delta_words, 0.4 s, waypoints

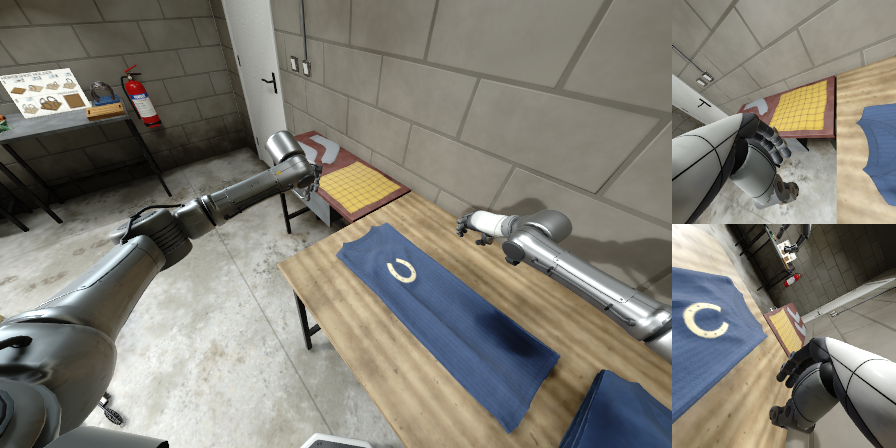R 432 581 543, 19 91 37, -70 -14 70, 36, tips 14 25 134, 25 77 136, 6 76 135, -11 77 132. L -85 500 674, 0 100 0, -25 0 -97, 36, tips 14 -25 134, 25 -77 135, 6 -77 135, -11 -77 131. Base. Head 7 44. Camera 741, 0 69 72, 100 0 0

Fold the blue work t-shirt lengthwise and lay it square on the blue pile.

R left 69 down 26 near 76 tipnear 25 cw 1 tipleft 16 open 1t500500500m500501500 L right 0 open 1t500500500i500500500m500500500r500500500 B500500500
